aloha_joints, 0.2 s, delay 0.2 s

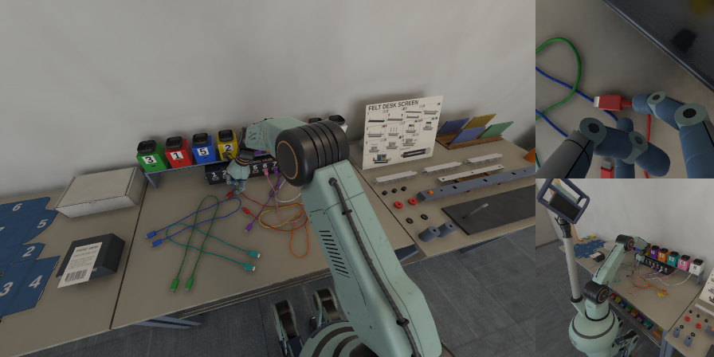R joints -12 43 71 25 55 81, 566 227 33, -5 38 -92, 10 -92 -39, 26, tips 0 28 102, 15 8 147, -15 9 147. Torso joints 146. Base. Camera 60 192 644, 64 -16 -75, -24 -97 0
[-0.215, 0.743, 1.247, 0.435, 0.967, 1.421, 0.18, 0.000, 0.028, 0.102, 0.015, 0.008, 0.147, -0.015, 0.009, 0.147, 0.146, 0.000, 0.000, 0.000]

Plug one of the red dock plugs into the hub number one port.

[-0.222, 0.755, 1.274, 0.444, 0.920, 1.406, 0.18, 0.000, 0.028, 0.101, 0.015, 0.009, 0.146, -0.015, 0.009, 0.147, 0.146, 0.000, 0.000, 0.000]
